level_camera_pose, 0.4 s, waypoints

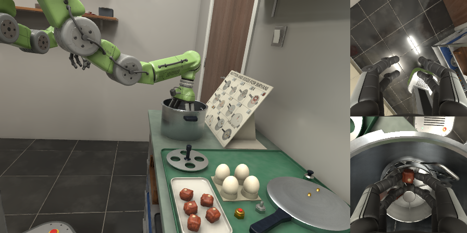R 52 344 936, -9 99 -12, -77 0 64, 24, tips 18 -20 146, 18 20 146, -18 20 146, -18 -19 146. L -518 216 1345, 8 98 19, 91 0 -41, 40, tips 18 28 147, 18 -28 146, -18 -28 146, -18 28 146. Base. Camera 409, 3 33 94, 99 -10 0
R513586484491599488423500564024t500500500i500500500m500500500r500500500 L370554586508598519591500459040t500500500i500500500m500500500r500500500 B500500500

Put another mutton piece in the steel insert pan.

R513589484491599488423500564022t500502500i500498499 L371554586508598519591500459040
